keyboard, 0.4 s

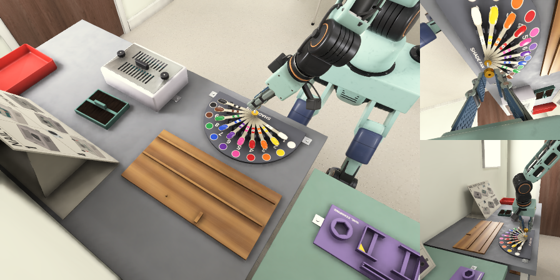R 114 575 529, -37 87 32, -65 1 -76, 23. Base. Camera 667, -2 82 57, 100 3 0

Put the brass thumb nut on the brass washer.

> f8 w1 l1 x23
